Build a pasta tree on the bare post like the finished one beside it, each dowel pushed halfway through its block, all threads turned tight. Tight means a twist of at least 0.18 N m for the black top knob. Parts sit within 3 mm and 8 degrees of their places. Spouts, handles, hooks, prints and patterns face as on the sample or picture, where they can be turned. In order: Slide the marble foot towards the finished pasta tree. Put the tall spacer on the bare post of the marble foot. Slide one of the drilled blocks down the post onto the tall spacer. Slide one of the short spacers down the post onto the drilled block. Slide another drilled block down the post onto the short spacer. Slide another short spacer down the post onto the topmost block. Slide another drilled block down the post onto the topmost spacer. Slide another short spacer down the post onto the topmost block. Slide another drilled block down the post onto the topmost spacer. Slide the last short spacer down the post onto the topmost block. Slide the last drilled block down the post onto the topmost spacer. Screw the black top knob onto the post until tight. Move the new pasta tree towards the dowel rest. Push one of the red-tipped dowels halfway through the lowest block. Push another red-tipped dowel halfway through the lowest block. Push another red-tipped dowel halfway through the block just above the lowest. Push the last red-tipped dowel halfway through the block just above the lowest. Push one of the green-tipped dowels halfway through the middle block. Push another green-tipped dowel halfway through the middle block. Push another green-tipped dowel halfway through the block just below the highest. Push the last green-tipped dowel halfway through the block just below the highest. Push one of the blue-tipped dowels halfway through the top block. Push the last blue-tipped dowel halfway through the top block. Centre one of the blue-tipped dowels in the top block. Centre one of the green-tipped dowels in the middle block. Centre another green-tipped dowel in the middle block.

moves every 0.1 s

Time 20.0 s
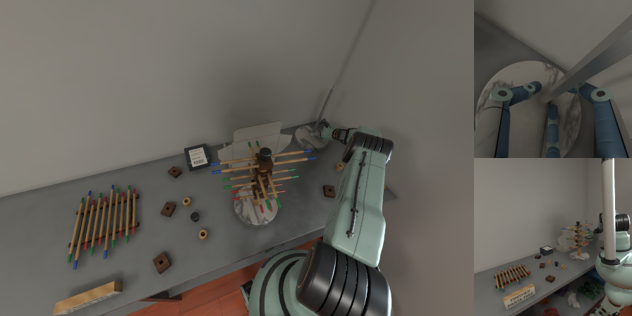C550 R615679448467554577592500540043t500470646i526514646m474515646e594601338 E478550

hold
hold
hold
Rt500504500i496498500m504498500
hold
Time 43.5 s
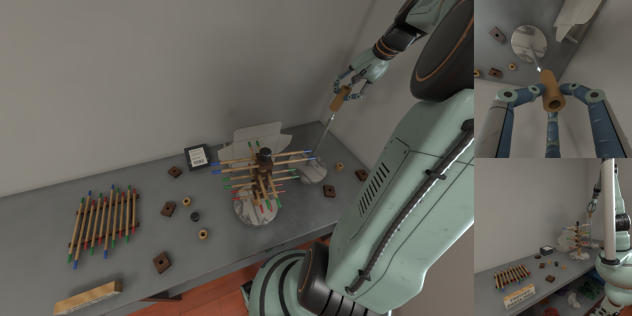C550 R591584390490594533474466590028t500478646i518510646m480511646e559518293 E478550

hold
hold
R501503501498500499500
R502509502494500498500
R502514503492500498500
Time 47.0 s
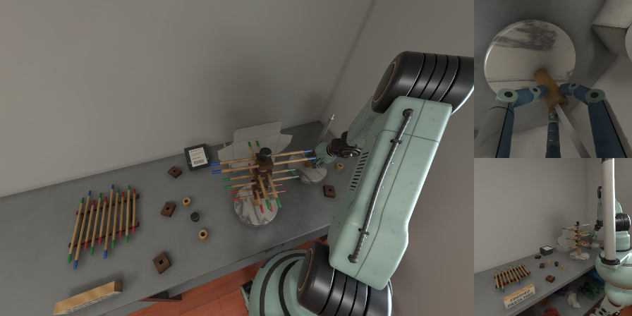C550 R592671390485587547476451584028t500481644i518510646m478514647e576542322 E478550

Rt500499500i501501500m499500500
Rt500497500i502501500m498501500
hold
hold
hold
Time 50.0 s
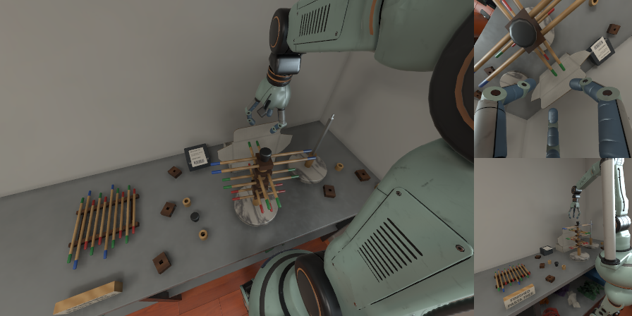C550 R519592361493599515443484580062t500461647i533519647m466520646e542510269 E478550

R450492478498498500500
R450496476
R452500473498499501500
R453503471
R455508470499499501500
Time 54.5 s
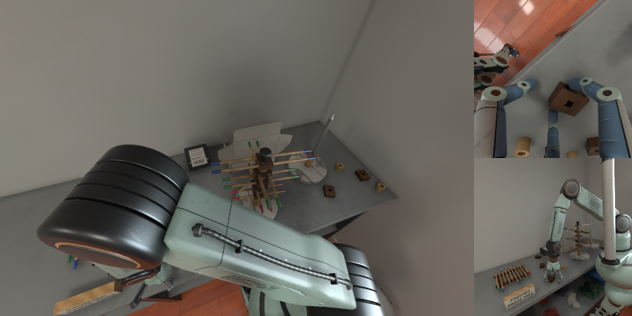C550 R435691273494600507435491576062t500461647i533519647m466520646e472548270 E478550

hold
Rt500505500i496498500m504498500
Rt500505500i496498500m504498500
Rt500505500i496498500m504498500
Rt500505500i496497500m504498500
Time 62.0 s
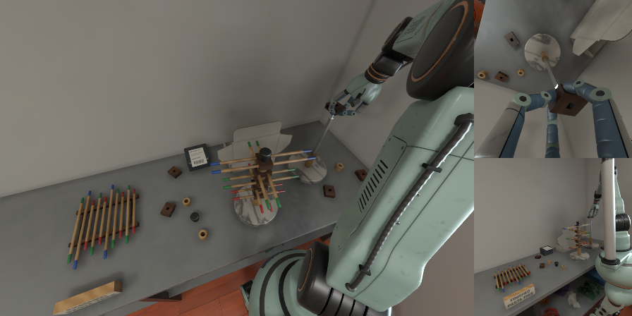C550 R595601384490597521462477590023t500499643i525512645m474514646e560519296 E478550

R505501502
hold
R500500500501501500500
hold
R500500500500500500500
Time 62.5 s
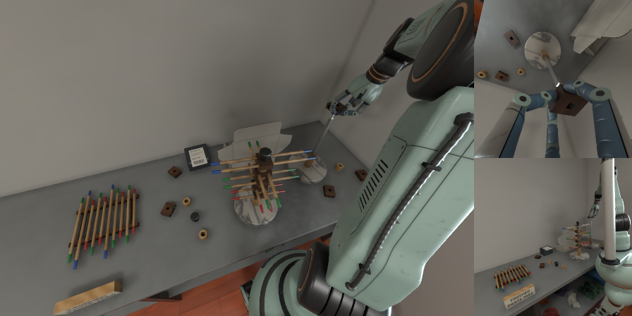C550 R596601385491597522463476590023t500499643i525512645m474514646e561520296 E478550

hold
hold
R500501500t500513491i476488487m524488488
R500503500
R500505499501501500500
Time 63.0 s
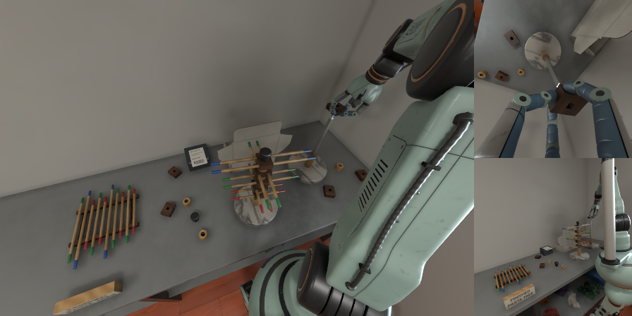C550 R596602385491597522463476590023t500499643i525512645m474514646e561520297 E478550

R500506499
R500505499
R500506500
R500506500501501501500
R500505499
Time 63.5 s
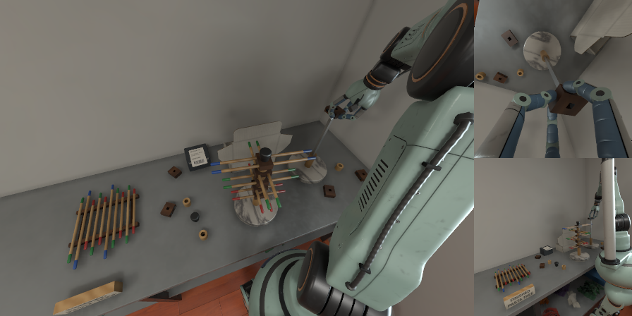C550 R596605384490597524465474590023t500499643i525512645m474514646e561520296 E478550

R500505499
R500506500
R500506500
R500506500
R500505500
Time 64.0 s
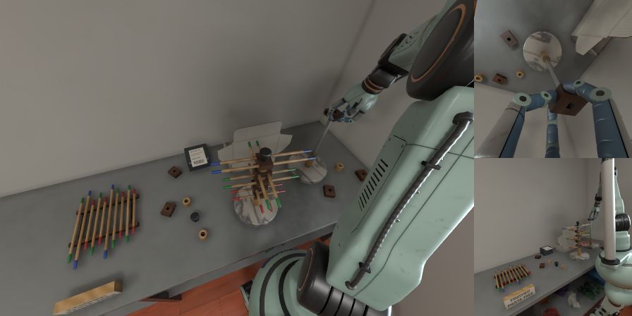C550 R596608384490597524465474590023t500499643i525512645m474514646e562520297 E478550

R500505500
R500506500
R500506500
R500506500
R500505500
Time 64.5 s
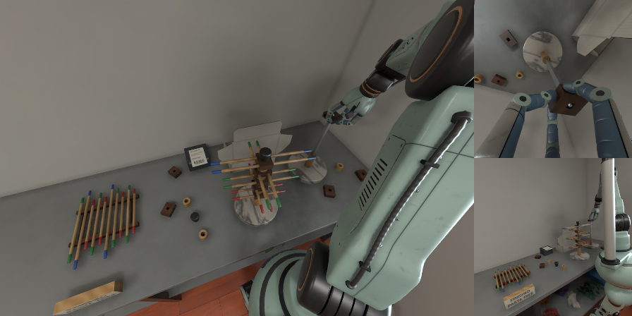C550 R596611384490597524464474590023t500499643i525512645m474514646e562520298 E478550

R500504500
R500501500
hold
hold
R500502500
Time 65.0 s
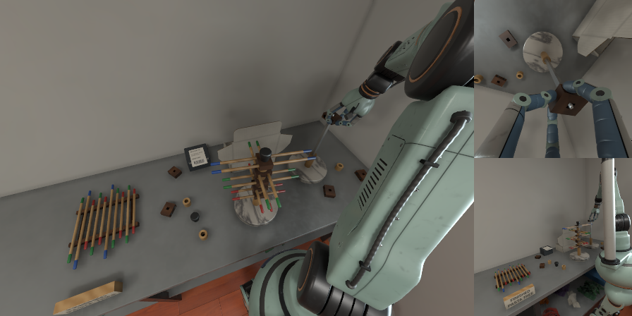C550 R596612384490597524464474590023t500499643i525512645m474514646e562521298 E478550

R500509500
R500518500
R500524500
R500527500
R500529500
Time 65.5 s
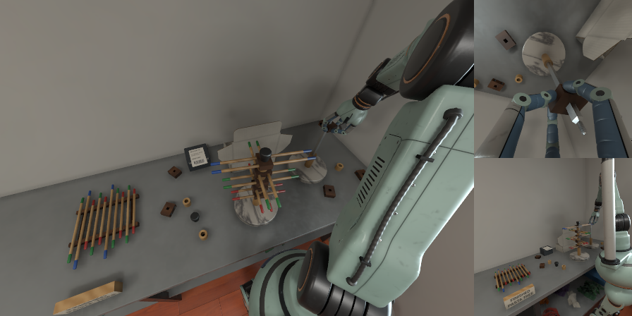C550 R596623384490597524464474590023t500499643i525512645m474514646e564523301 E478550

R500532500501501500500
R501537500
R501541500
R501542500
R500543500
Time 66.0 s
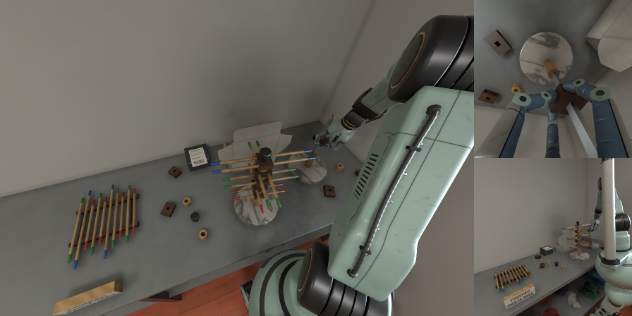C550 R596644384490596524465474590023t500499643i525511645m474514645e568528309 E478550

R500542500
R501541501
R501533501
R500525500
R500518500
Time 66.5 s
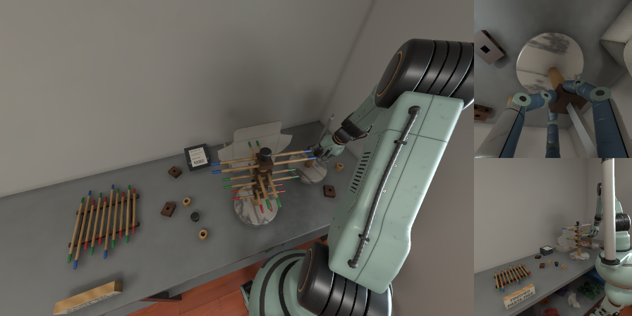C550 R596662384490596525465473590023t500499643i525511645m474514645e572537318 E478550

R500512500
R500505500
hold
hold
hold
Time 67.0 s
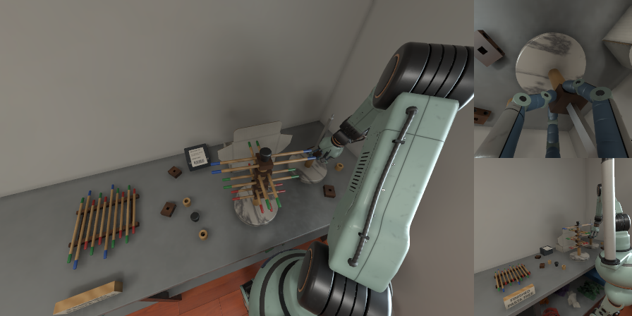C550 R596664384490596525465473590023t500499643i525511645m475514645e573538319 E478550

hold
hold
Rt500508495i484493494m515492494
Rt500501499i497499499m503498499
Rt500498500i501501500m498501500
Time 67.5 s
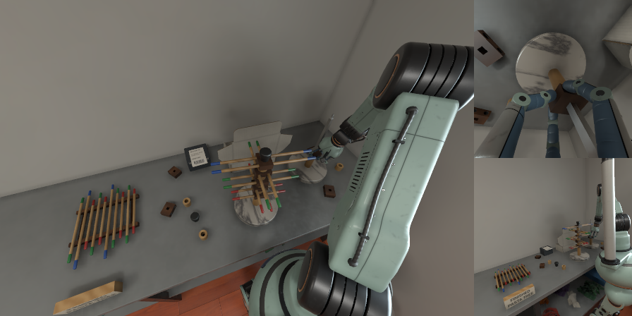C550 R596664384490596525465473590024t500497643i526512646m474515646e573538319 E478550

Rt500496500i503502500m496502500
Rt500488501i507504500m493504500
Rt500469502i516511500m485508500
Rt500472503i512509501m490506501
Rt500481502i504504501m496502501
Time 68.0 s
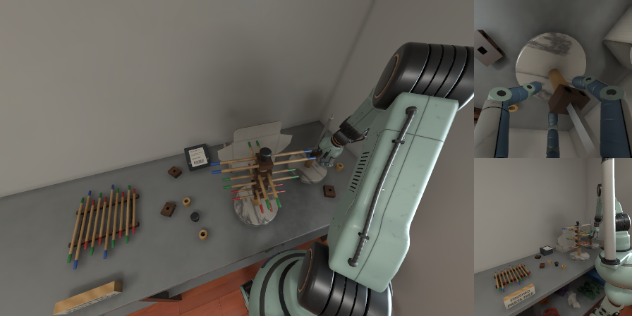C550 R596664384490596525465473590065t500468646i539521646m461522646e573538319 E478550

Ri496499500m503498500
Ri493497500m507496500
Rt500499500
Rt500499500
hold
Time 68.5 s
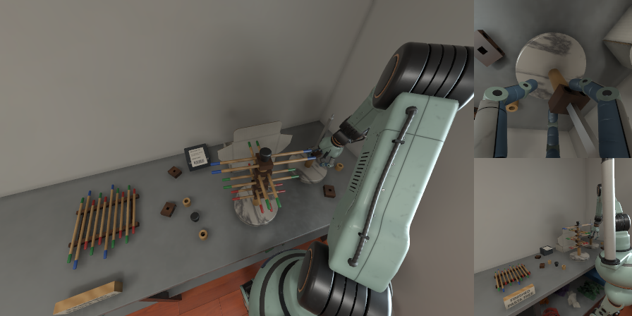C550 R596664384490596525465473590058t500463646i533519646m468518646e573538319 E478550

hold
R502492496t500498500i501501500m498501500
R504483491
R507476483t500498500
R512476478t500505500i496498500m504498500
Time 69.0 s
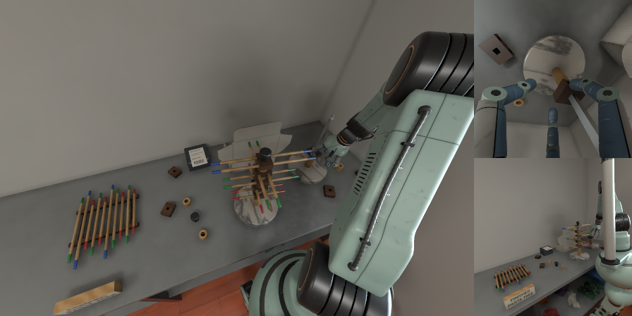C550 R598656379490596525465473590061t500462646i533519646m467519646e572534314 E478550

R524485480500500500500t500505500
R536498487501501500500t500505500i496497500
R543514500501502501500t500504500i496498500m504498500
R543525512502502501500t500505499i493496498m507496498
R541533520503502500500t500501500i498499500m502499500
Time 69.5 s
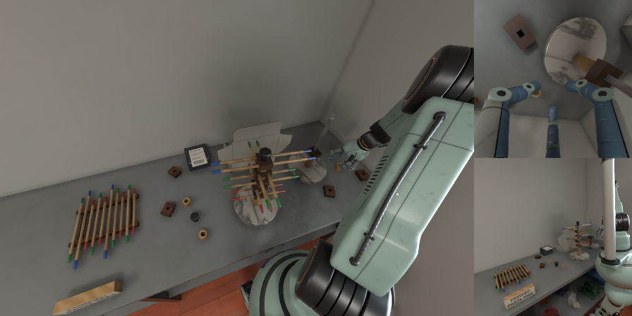C550 R618661378489596528468470590043t500470646i525515646m474515646e582538313 E478550

R538536522503503500500t500507498i491495497m508495497
R536537523504504501500t500499501i502501501m498501501
R534535522505504501500t500498501m498501501
R527528518505503500500
R518518512
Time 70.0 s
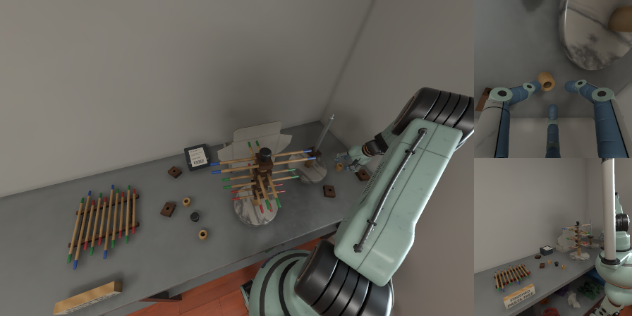C550 R635679389489593534473464589045t500469647i526515646m474515646e597559322 E478550

R509509507502502500500
R504504503
hold
hold
hold
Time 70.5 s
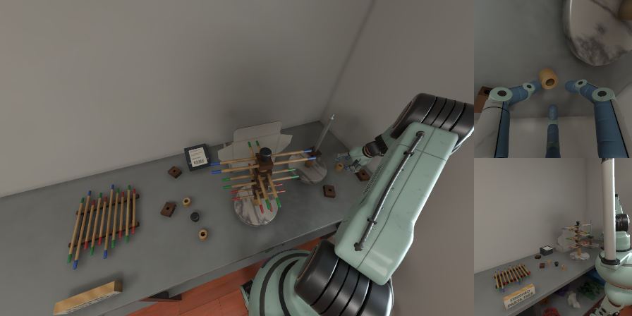C550 R637680390489593535474463589045t500469647i527516646m474515646e599562323 E478550

hold
hold
R498506500
R496511500
R496515500501500499500
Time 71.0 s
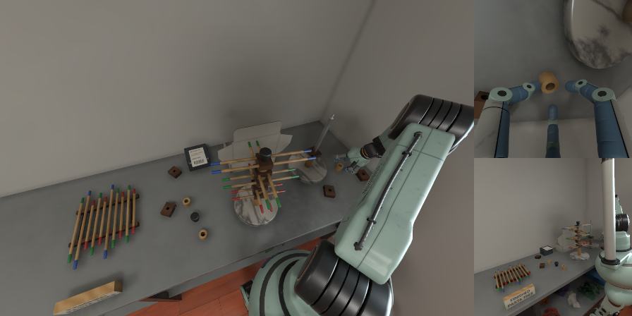C550 R636683390490593536474463589045t500469647i527516646m474515646e599563323 E478550

R498516500
R500516500500500500500
R500514500
R500508500
R500502500
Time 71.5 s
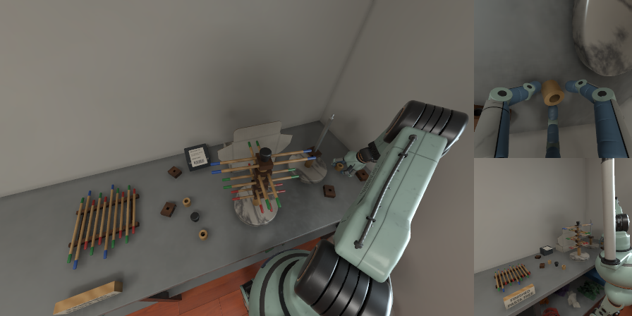C550 R635690390490593536474463589045t500470646i527516646m474515646e600568325 E478550

hold
Rt500504500i496498500m504498500
hold
Rt500504500i496498500m504498500
Rt500504500i496497500m504498500
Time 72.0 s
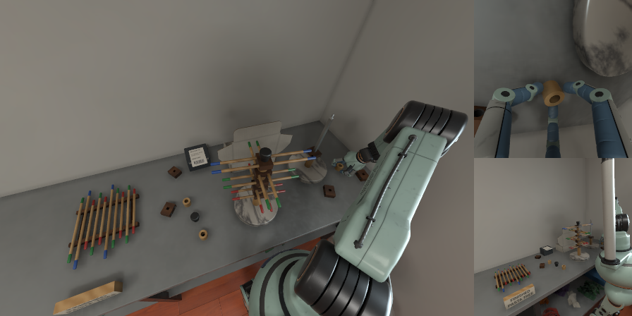C550 R635690390490593536474463589036t500474646i523514646m478513646e600568325 E478550

Rt500504500i496497500m504498500
Rt500504500i496497500m504498500
Rt500499500i498499500m499500500
Rt500502499i496498498m504497498
Rt500506497i492496496m508495496
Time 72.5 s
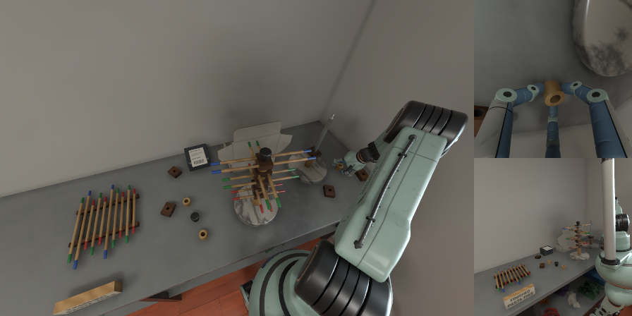C550 R635690390490593536474463589031t500477646i520511646m479512646e600568325 E478550

Rt500509497i489494495m511494495
hold
hold
R500492500
R499482500
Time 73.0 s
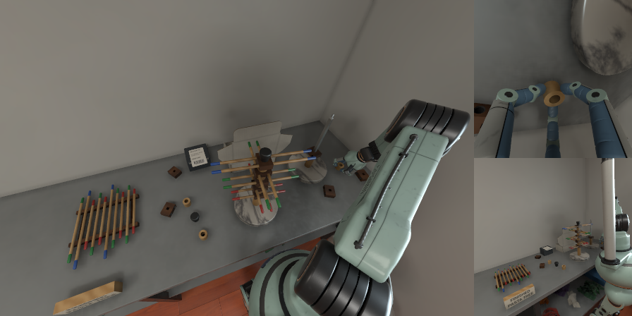C550 R635687390490593536474463589028t500479646i519510646m480511646e600567325 E478550

R497472500m511494496
R494465499
R490457499499500500500
R488452500498500500500
R487450501498500500500
